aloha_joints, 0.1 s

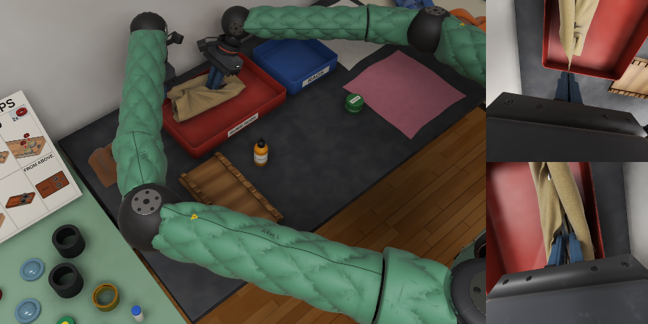R joints 79 14 -84 62 96 -67 -49, 979 105 39, 3 44 -90, 100 4 6, 11. L joints 88 37 -88 72 88 -90 -54, 968 274 124, 0 -1 -100, -100 0 0, 2. Torso joints 669. Base. Camera 106 683 1091, 46 -37 -81, -62 -78 0
[1.533, 0.637, -1.530, 1.262, 1.534, -1.568, -0.945, 0.02, 1.385, 0.236, -1.470, 1.076, 1.674, -1.170, -0.856, 0.10, 0.669, 0.000, 0.000, 0.000]

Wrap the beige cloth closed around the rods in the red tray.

[1.537, 0.642, -1.530, 1.264, 1.531, -1.573, -0.945, 0.03, 1.387, 0.237, -1.476, 1.075, 1.670, -1.175, -0.857, 0.05, 0.669, 0.000, 0.000, 0.000]
